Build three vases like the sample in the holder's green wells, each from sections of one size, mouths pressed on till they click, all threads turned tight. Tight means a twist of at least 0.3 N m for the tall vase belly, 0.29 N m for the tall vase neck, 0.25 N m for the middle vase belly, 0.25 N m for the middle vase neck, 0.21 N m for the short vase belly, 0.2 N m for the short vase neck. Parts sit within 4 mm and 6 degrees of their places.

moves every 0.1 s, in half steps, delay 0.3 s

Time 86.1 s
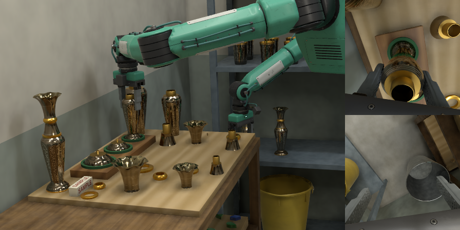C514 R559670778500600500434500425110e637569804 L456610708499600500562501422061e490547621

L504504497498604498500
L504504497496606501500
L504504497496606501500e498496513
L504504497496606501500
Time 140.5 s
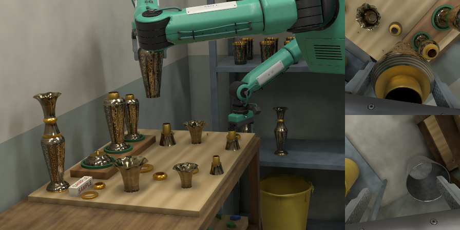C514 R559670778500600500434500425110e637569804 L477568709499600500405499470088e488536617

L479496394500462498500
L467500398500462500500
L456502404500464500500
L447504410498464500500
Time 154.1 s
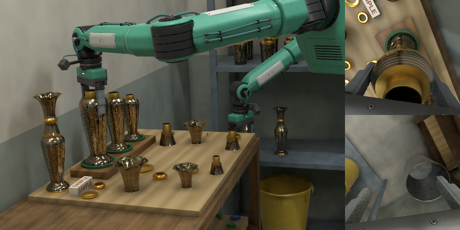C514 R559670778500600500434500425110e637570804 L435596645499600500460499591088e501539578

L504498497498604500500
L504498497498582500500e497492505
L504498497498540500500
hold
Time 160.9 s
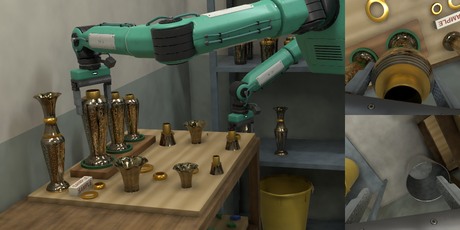C514 R559670778500600500434500425110e637570804 L435596645500600501412500452088e501540578

L503504495498606502500
L504504497498606502500
L502504498498606502500
L502504498498604500500
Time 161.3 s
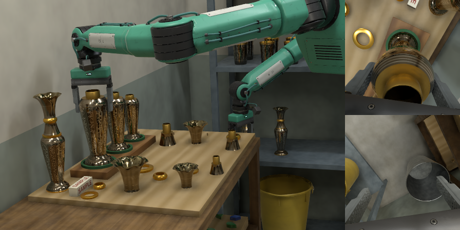C514 R559670778500600500434500425110e637570804 L435596645500600500404499528088e501539578

L502504498498606500500e495496507
L504504497500606502500
L504502497500604502500
L502502498500604500500
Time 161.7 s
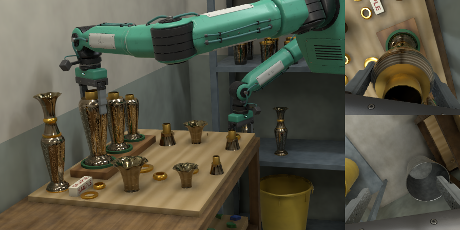C514 R559670778500600500434500425110e637570804 L435596645500600499452500587088e500539579

L502500498500606500500
L502498498500606500500
L502498500500582500500
L502498500500540500500
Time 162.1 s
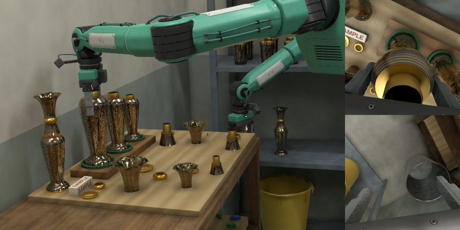C514 R559670778500600500434500425110e637570804 L435596645499600500527500596088e501539578

hold
hold
L504498499500500500511
hold
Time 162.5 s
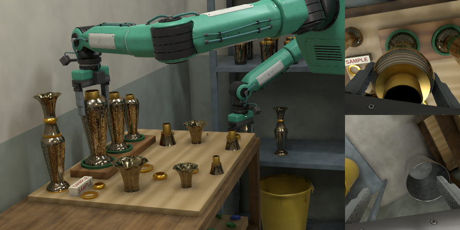C514 R559670778500600500434500425110e637570804 L435596645499600500560500580088e501539578

hold
hold
L502496502500492502500
L502496502500456502500e495496507
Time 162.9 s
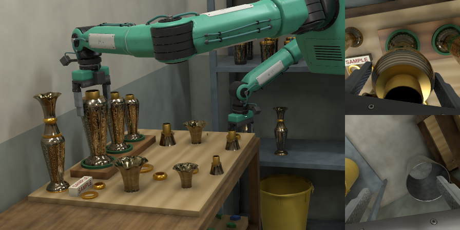C514 R559670778500600500434500425110e637570804 L435596645500600500560500580099e501539578

L504498499500416500500
L504498499500396500500
L504498499500392500500
L502498502500392500500
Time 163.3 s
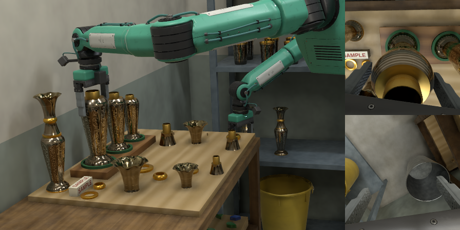C514 R559670778500600500434500425110e637570804 L435596645499600500533501595099e501538578

L502496500502392502500
L504496499500392502500e497496505
L504496499500392500500
L502496502502394500500
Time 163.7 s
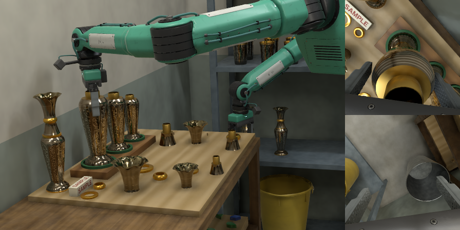C514 R559670778500600500434500425110e637570804 L435596645499600500455500589099e501540578

L502500502502392500500
L502498500500392500500
L504496499500392500500
L504496499500392500500
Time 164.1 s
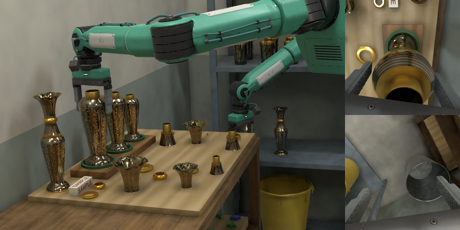C514 R559670778500600500434500425110e637570804 L435596645499600500404499530099e501539578

L504498499500394500500e499500504
L504498501502392500500
L504496501502392502500
L504498499500394500500
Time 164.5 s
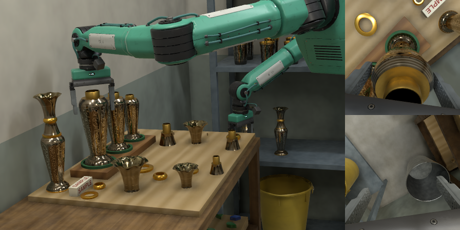C514 R559670778500600500434500425110e637569804 L435596645499600499412499452099e501540578

L502498500500392500500
L502498502500392500500e494498509
L504498501502392500500
L504494499502392502500
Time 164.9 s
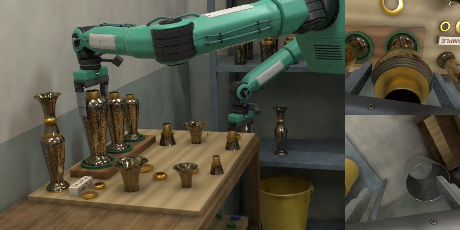C514 R559670778500600500434500425110e637569804 L435596645499600500464499407099e501540578

L504496499500394502500
L502498500500392500500
L502498500502392500500
L502496500502392500500
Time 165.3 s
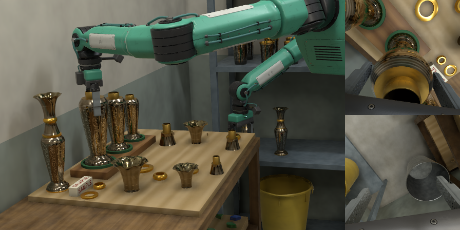C514 R559670778500600500434500425110e637570804 L435596645499600500550500414099e501540578

L504496501500394500500e499498504
L504498501500392500500
L504498501500400502500
L504498499500438502500
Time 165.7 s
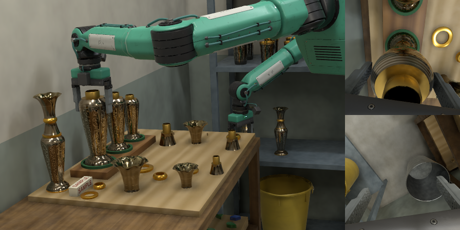C514 R559670778500600500434500425110e637570804 L435596645500600500597500476099e501541578

L502496500500476500500
L502496500
hold
L504498501500502502460
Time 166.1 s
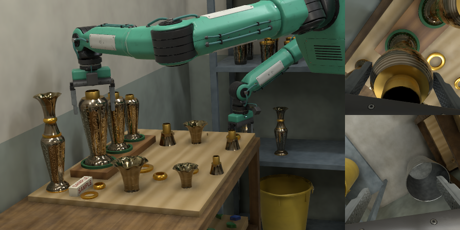C514 R559670778500600500434500425110e637570804 L435596645499600500597501524099e501541578

L504498499500502502460
L502496500500500500460
L502498500500500500490
L504502499500500500490
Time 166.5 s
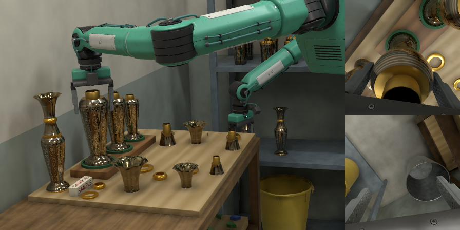C514 R559670778500600500434500425110e637570804 L435596645499600500597501524088e501541578

L504508499500500500490
L504512499
L504514499
L504516499
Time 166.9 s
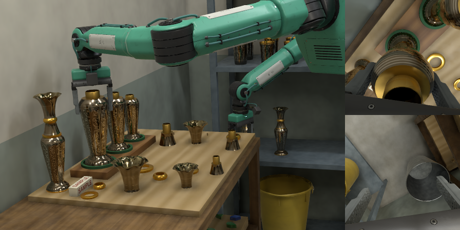C514 R560670778500600500434500425110e637570804 L435596645499600500597501524088e501541578

L504518499
L504518499498508500500
L504516499498540498500
L504516499498576498500
L504518499498594498500
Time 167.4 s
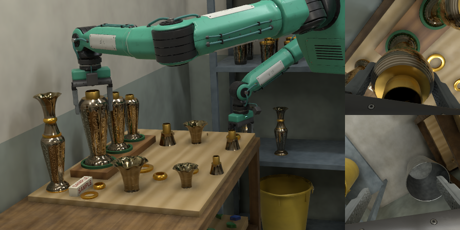C514 R560670778500600500434500425110e637570804 L435597645498600500597502524088e501541578

L506518499498598498500
L506518499498598498500
L506516499498596498500
L506516499497598496500
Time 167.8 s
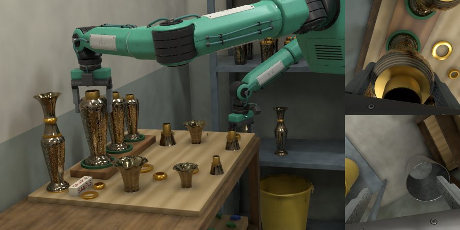C514 R560670778500600500434500425110e637570804 L435597645498600500595502470088e501541578

L506518497495598497500
L506518497496598499500
L506518499498598498500
L506518499498596498500
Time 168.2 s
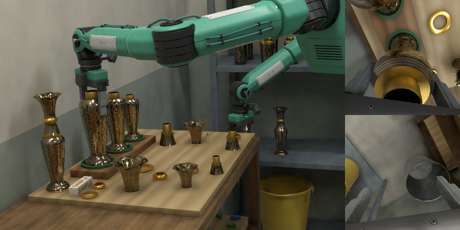C514 R560670778500600500434500425110e637570804 L435597645499600501553502415088e501542578

L506518499496598499500
L504518497496598501500
L504518497498598500500
L506516497498598498500
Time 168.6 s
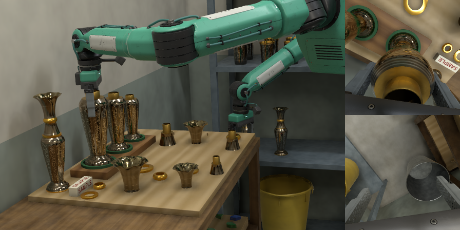C514 R560670778500600500434500425110e637570804 L435597645499600501485500401088e501542579

L506516497496598499500
L504518497496598501500
L504518497498596500500
L504518497498598500500
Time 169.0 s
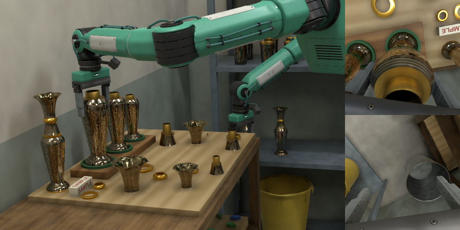C514 R560670778500600500434500425110e637570804 L435597645499600501424500435087e501542579

L504518497498598500500
L504518497498598502500
L504518497498598502500
L504518497498596502500
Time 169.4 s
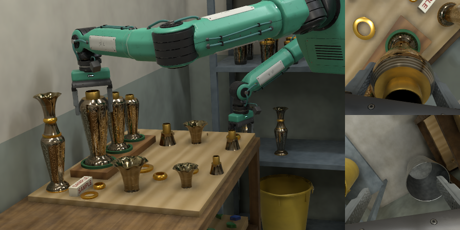C514 R560670778500600500434500425110e637570804 L435597645500600500400500501087e501542579

L504518497498584502500
L504518497498568502500
L504518497500542500500
L504518497500522500500
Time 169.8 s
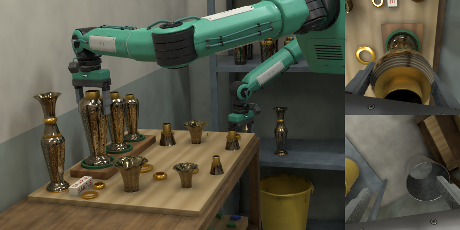C514 R560670778500600500434500425110e637570804 L435597645499600500422500563087e501543579

L504518497500514500500
L504520497500514500500
L504520497500512500500
L504518497500512500500
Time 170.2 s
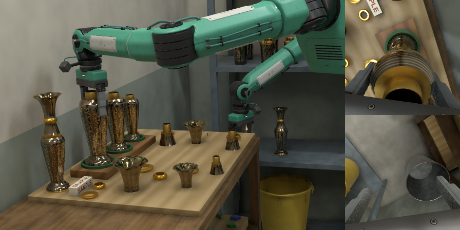C514 R560670778500600500434500425110e637570804 L435597645499600499439500579087e501543579

hold
hold
L500500498500500500500
hold
